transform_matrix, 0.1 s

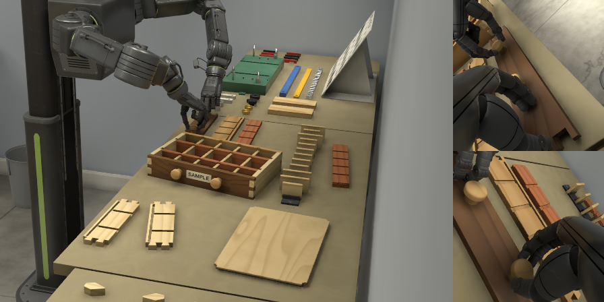R 380 -51 36, -2 0 -100, 90 43 -2, 19, tips 13 23 104, 20 55 105, 6 55 105, -8 36 47, -18 35 43. L 379 120 26, 0 6 -100, 0 100 6, 39, tips 13 -13 105, 20 -64 106, 6 -65 105, -8 -34 55, -18 -32 50. Base. Camera 883 -1865 720, -20 91 -38, 97 23 4
right matrix: -0.425 0.905 -0.018 0.380 0.905 0.425 -0.004 -0.051 0.004 -0.018 -1.000 0.036; gripper: 0.019; thumb: 0.013 0.023 0.104; index: 0.020 0.055 0.105; middle: 0.006 0.055 0.105; ring: -0.008 0.036 0.047; little: -0.018 0.035 0.043
left matrix: -1.000 0.000 0.005 0.379 0.000 0.998 0.064 0.120 -0.005 0.064 -0.998 0.026; gripper: 0.039; thumb: 0.013 -0.013 0.105; index: 0.020 -0.064 0.106; middle: 0.006 -0.065 0.105; ring: -0.008 -0.034 0.055; little: -0.018 -0.032 0.050
base: 0.000 0.000 0.000

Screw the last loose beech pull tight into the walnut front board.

right matrix: -0.055 0.998 -0.002 0.383 0.998 0.055 -0.005 -0.051 -0.005 -0.002 -1.000 0.035; gripper: 0.004; thumb: 0.016 0.046 0.095; index: 0.018 0.043 0.101; middle: 0.005 0.042 0.099; ring: -0.009 0.035 0.047
left matrix: -1.000 0.001 0.002 0.379 0.001 0.997 0.081 0.122 -0.002 0.081 -0.997 0.019; index: 0.019 -0.064 0.105; middle: 0.006 -0.067 0.106
